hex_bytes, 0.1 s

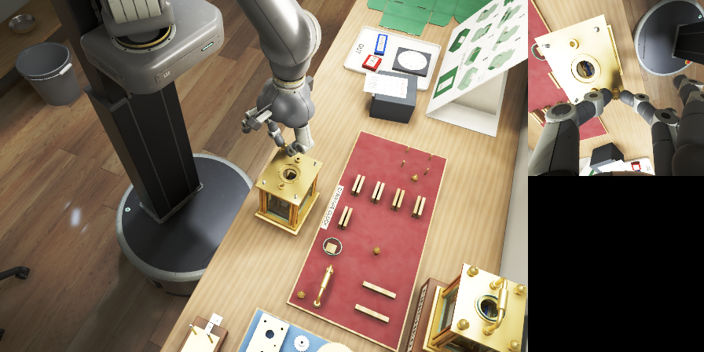R 40 712 568, 0 100 0, -68 0 74, 11, tips 0 -19 175, 30 94 176, 0 16 178, -30 95 176. Base. Camera 885, -1 83 56, 100 1 0

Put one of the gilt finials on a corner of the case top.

7FB7FC80E800800800FFF80081D7F28008127FA8007D07E9800800800800800800
